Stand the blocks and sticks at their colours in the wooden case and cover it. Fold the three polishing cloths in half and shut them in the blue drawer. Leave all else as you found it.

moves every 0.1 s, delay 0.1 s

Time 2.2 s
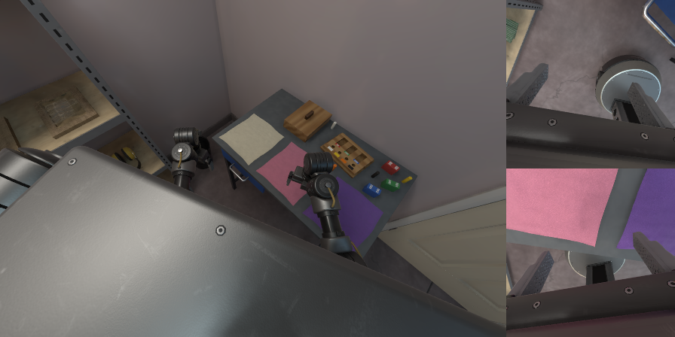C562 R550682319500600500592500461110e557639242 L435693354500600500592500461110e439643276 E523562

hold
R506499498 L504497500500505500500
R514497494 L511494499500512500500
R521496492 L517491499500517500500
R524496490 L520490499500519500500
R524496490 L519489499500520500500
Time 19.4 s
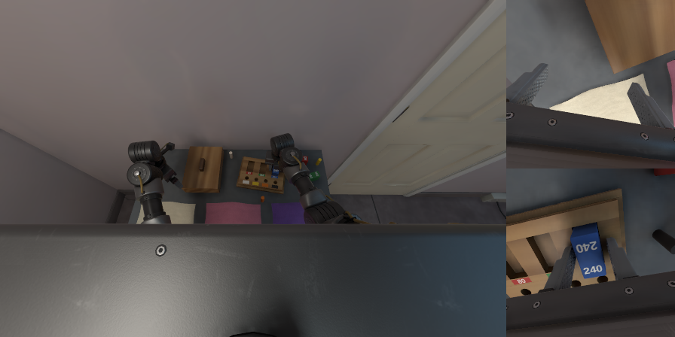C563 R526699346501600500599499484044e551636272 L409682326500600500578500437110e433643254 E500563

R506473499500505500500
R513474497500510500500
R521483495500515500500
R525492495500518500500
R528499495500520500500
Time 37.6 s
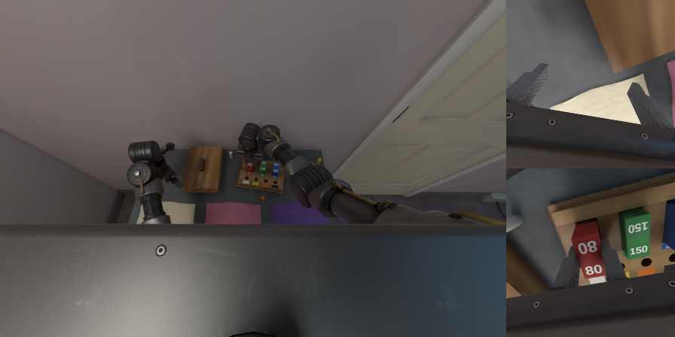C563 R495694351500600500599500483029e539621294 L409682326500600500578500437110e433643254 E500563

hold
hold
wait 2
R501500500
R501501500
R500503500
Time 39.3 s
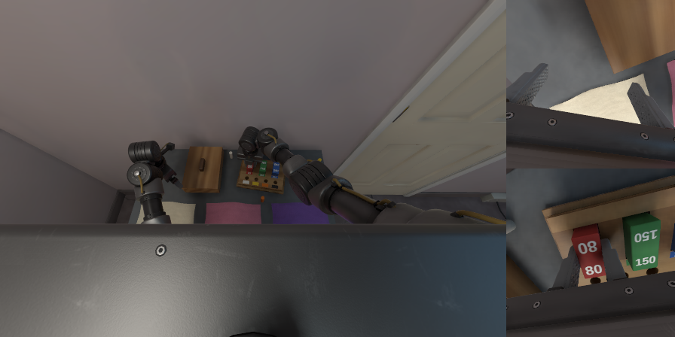C563 R495699351500600500599500483029e539619296 L409682326500600500578500437110e433643254 E500563

hold
hold
R500500500500499500515
hold
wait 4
R500491500
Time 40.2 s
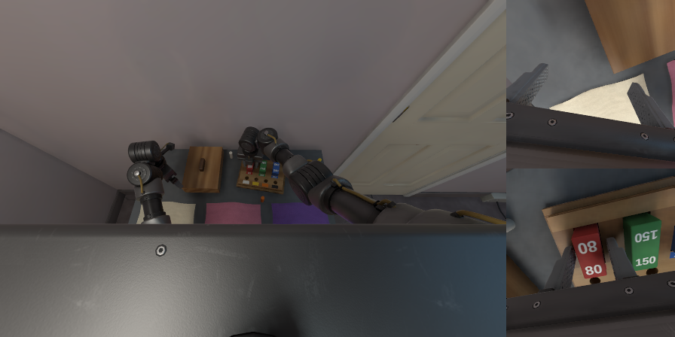C563 R495699351500600500599500484044e539619296 L409682326500600500578500437110e433643254 E500563

R500481498
R502472493502499500500
R505471486504497500497
R511480473508494499500
R515492461512492499500
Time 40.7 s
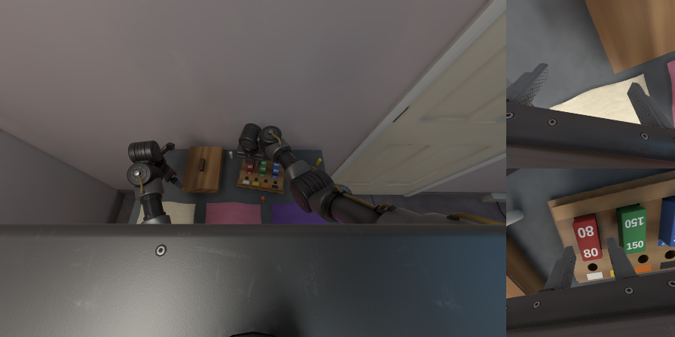C563 R496690349499600503599501486044e540624289 L409682326500600500578500437110e433643254 E500563

R517499452514490499500
R517500452515489500496
R516500453514489500500
R515500454514489500500
R512500458512490500500
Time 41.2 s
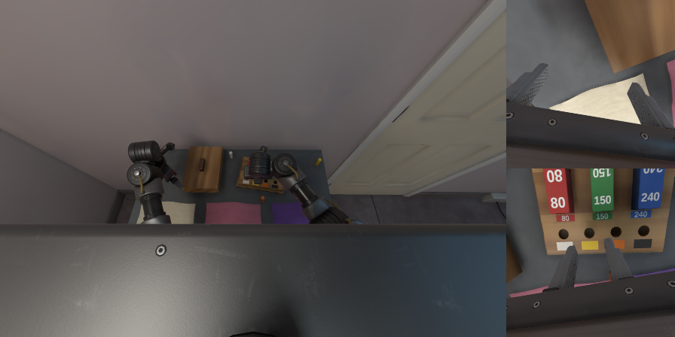C563 R503687328498597526600501502037e558639266 L409682326500600500578500437110e433643254 E500563

R510501462511491500497
R507508470508493501500
R506516478505495501500e535476544
R505520489e518478540
R503519496500499500500
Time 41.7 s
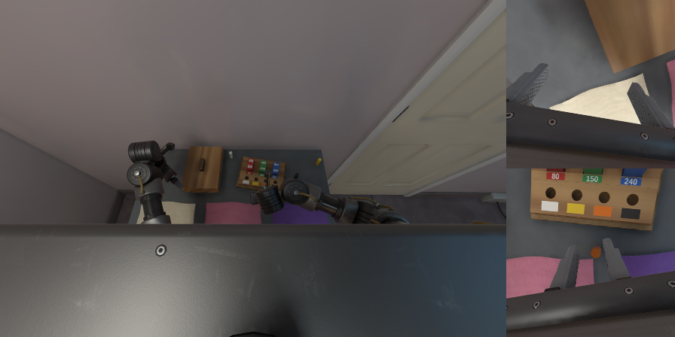C563 R507689311493591542599500515034e583634275 L409682326500600500578500437110e432643254 E500563

R501512499
hold
hold
hold
hold
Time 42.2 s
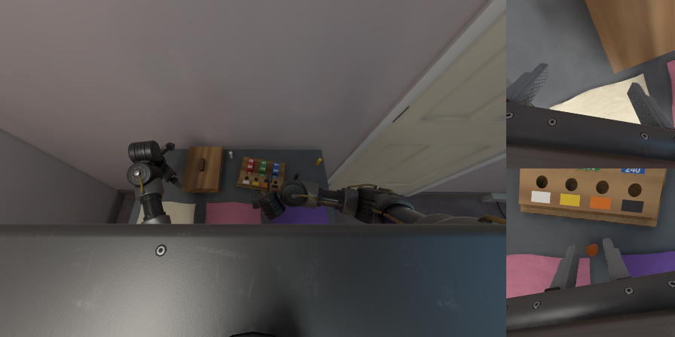C563 R508694310493591542599500516034e585629282 L409682326500600500578500437110e433643254 E500563

R500509501
R500517501
R501520501
R500516501500499500500
R500510500
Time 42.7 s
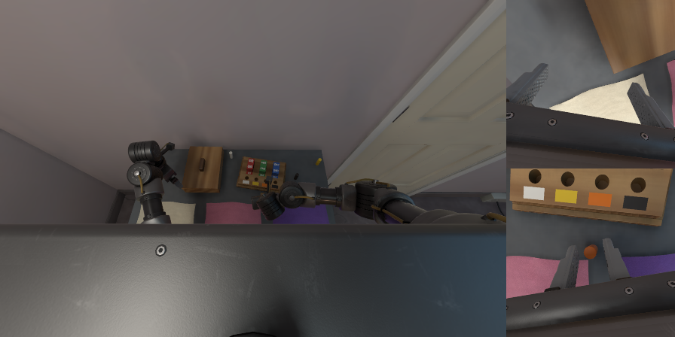C563 R509699310493591542599500516034e585627287 L409682326500600500578500437110e433643254 E500563

hold
hold
R501500500500500500494
hold
hold
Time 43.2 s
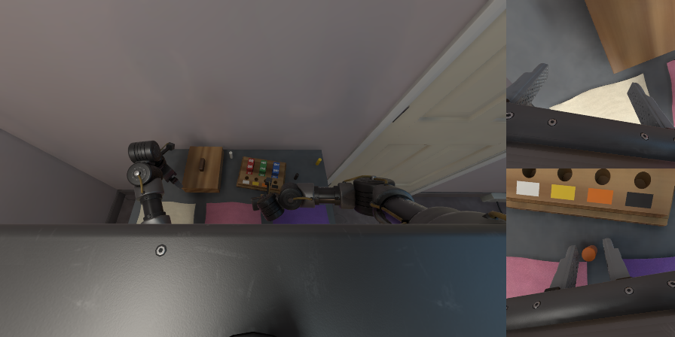C563 R509702310493591542599500517034e584626288 L409682326500600500578500437110e433643254 E500563

R500500500500500500494
hold
R500499500500500500494
hold
R500500500500500500494
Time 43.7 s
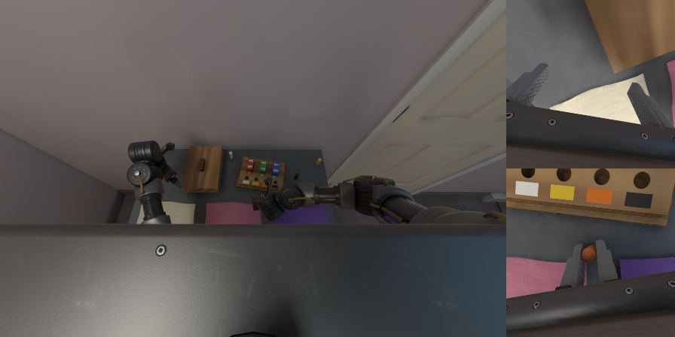C563 R509702310493591542599500517016e584626288 L409682326500600500578500437110e433643254 E500563

hold
R499500500500500500495
R499500500500500500504
hold
hold
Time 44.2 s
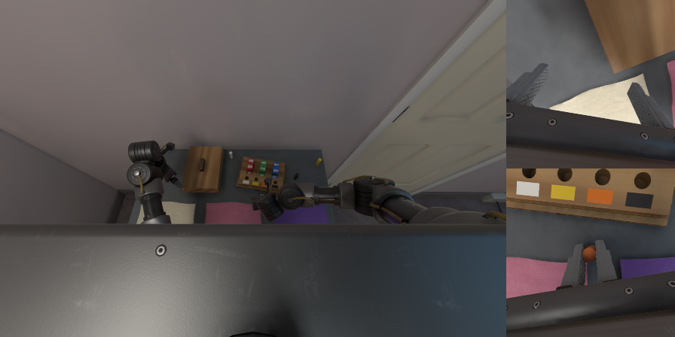C563 R509702310493591542599500517015e584626288 L409682326500600500578500437110e433643254 E500563

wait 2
R500490499
R500479501
R502472511
R505472523
R508482534e497505492
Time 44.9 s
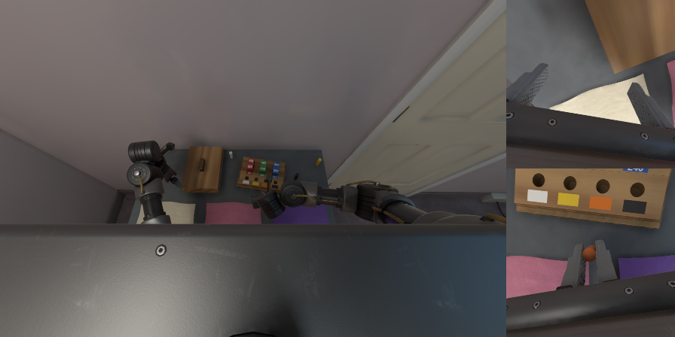C563 R509695312493591542599500517015e586629283 L409682326500600500578500437110e433643254 E500563

R508493539e497496509
R507499540e498490518
R506502534e499489517
R504507522e501490514
R503510512500500500500e502492511
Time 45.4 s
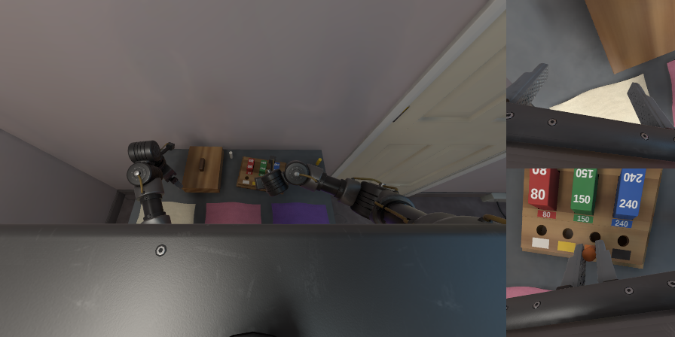C563 R512691329493591541599500517015e585627285 L409682326500600500578500437110e433643254 E500563

R502509504
hold
hold
hold
hold
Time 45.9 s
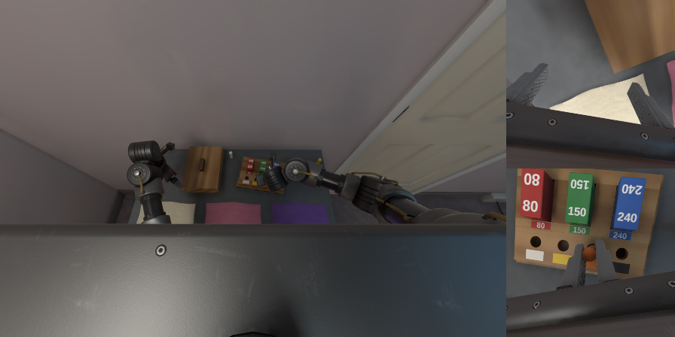C563 R513694333493591541599500517015e585625288 L409682326500600500578500437110e433643254 E500563

hold
R500500499
R499500499
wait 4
R500501501
R499502501
R499502500
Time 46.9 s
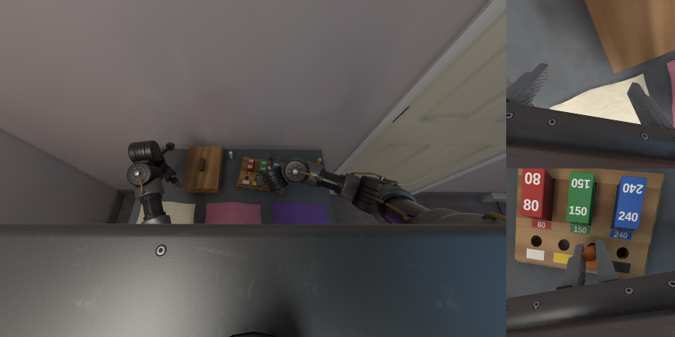C563 R513694332493591541599500517015e585625288 L409682326500600500578500437110e433643254 E500563

R500503500
R501504500
R501506500
R500506500
R500506500
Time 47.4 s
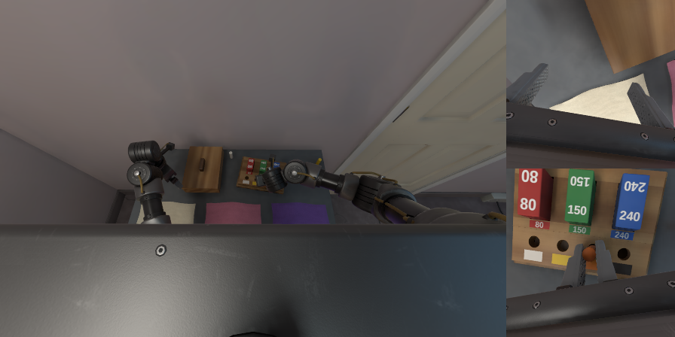C563 R513696333493591542599500517015e585625289 L409682326500600500578500437110e433643254 E500563

R499505500
hold
R500502500
hold
hold
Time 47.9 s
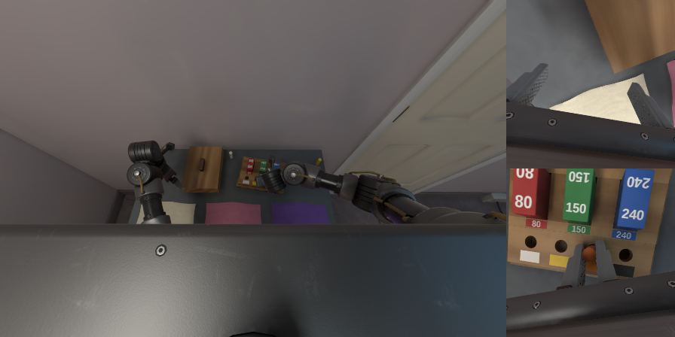C563 R513698333493591541599500517015e585625289 L409682326500600500578500437110e433643254 E500563

hold
hold
R500500499500500500513
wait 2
R500500500
hold
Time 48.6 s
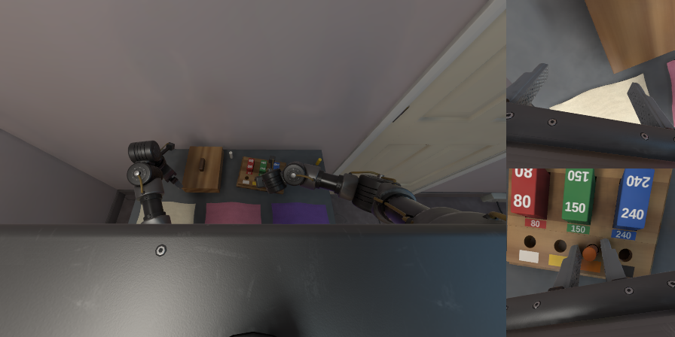C563 R513698333493591541599500517028e585625289 L409682326500600500578500437110e433643254 E500563

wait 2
R500490500
R501481501
R509473504500501500500e504503493
R519473508
R533482513500503500500
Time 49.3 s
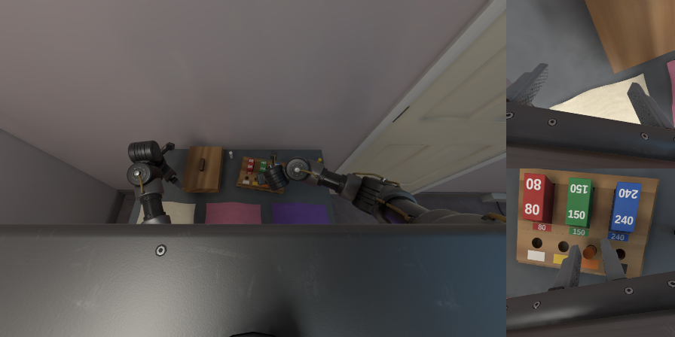C563 R515691334493591541599500516028e586626288 L409682326500600500578500437110e433643254 E500563

R545494517500504500503
R552500520500504500503
R551500520500503500500e536483501
R551500521500504500500e534482501
R551500520500504500500e532483498
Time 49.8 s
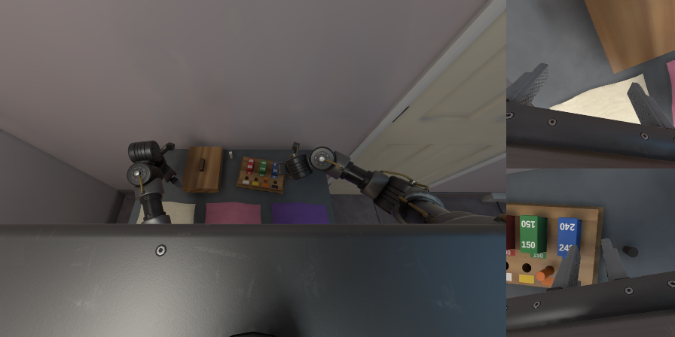C563 R537688342495591542599500511031e599622285 L409682326500600500578500437110e432643254 E500563

R551501520500504500500e530484496
R551500519500504500500e528484496
R551500520500504500503e525484496
R549500519500504500500e522485496
R546500518501503500500e519486497
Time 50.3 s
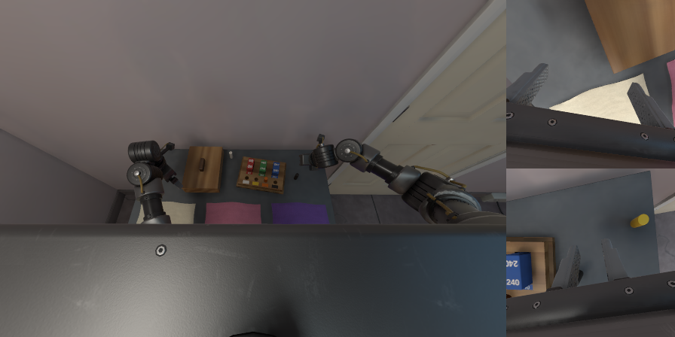C563 R562688352498591542600500504033e614614284 L409682326500600500578500437110e432643254 E500563

R541501516500503500500
R533505513500502500500
R525510510500502500500
R515514505
R506515502
